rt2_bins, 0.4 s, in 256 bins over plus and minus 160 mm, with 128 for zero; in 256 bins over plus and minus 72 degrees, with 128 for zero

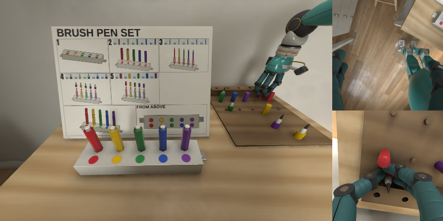R 436 -600 33, 1 0 -100, 13 99 0, 4, tips 0 -13 145, 12 1 144, -12 16 146. L 313 358 418, 0 -1 -100, 1 -100 1, 126, tips 0 75 145, 12 -74 147, -12 -74 147. Base. Head -24 37. Camera 188 -36 278, 73 -33 -60, -41 -91 0

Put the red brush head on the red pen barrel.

0 127 129 142 128 128 129 255 128 128 128 128 128 128 128 128 128 128 128 128 128 128 128 0 128 128 128 128 128 128 128 128 128 128 128 128 128 128
